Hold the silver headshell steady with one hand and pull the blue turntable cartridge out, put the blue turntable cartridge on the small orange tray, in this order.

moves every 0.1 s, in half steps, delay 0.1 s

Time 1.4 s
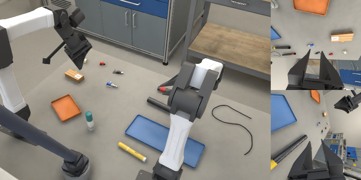C545 R521678434424550541459414530033 L441679462539592500455519587034

R420526578560428455500 L559528521512534479500
R422528577565426456500 L556536513510534480500
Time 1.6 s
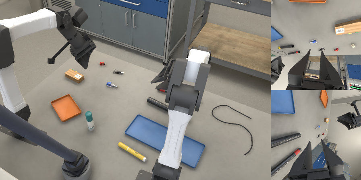C545 R513680441423555532442418500033 L446681465546589500466517593034

R424532577567426460500 L553540510510536480500
R421538575568424464500 L551542508512536479500
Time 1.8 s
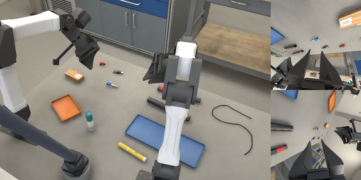C545 R506683448423559526436431467033 L451684466552585498479516596034

R417544574569424468500 L548544506514536479500
R416550568570424471500 L546546503514534479500
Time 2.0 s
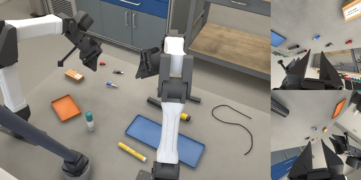C545 R498686455424562520442450435033 L456687467558582496491511599034

R424554556565430477500 L539548502512532479500
R436558546560438482500 L533548501512530481500
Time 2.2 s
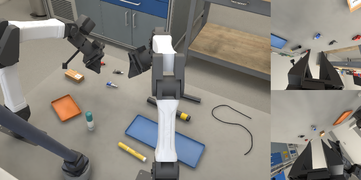C545 R491691460425564515458471414033 L460691468563577493502507600034

R451552530548450486500 L526542499509524486500
R465546517537462490500 L518534496506518491500
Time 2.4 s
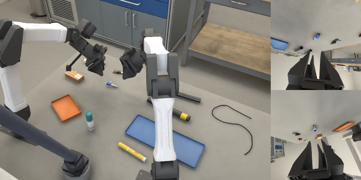C545 R486695464425565514474489404033 L462695468566574491511502599034

R477538507523476493500 L511524496503512493500
R490530500 L507516493
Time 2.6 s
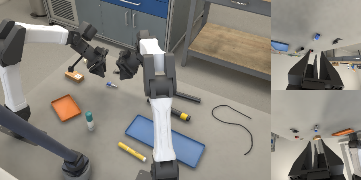C545 R483697465425565513483500402033 L464696468568573490515500599034

L505512493
hold
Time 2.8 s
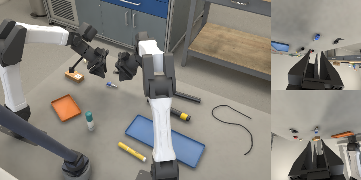C545 R483698465425565513483501401033 L464697468568573490515499599034

hold
R496524499496500499500 L503520493
R491538498492500500500 L505536493494502501500
